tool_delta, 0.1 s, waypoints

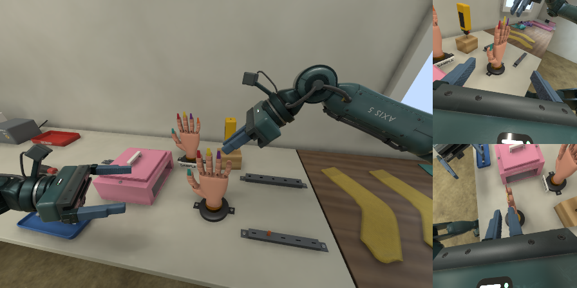R 29 211 327, -70 71 11, 16 0 99, 14. L -212 277 260, 92 22 31, 32 0 -95, 110. Base. Camera 476, 0 53 85, 100 0 0

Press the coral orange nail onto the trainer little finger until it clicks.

R443469472500501501503 L501500500500499500500 B500500500
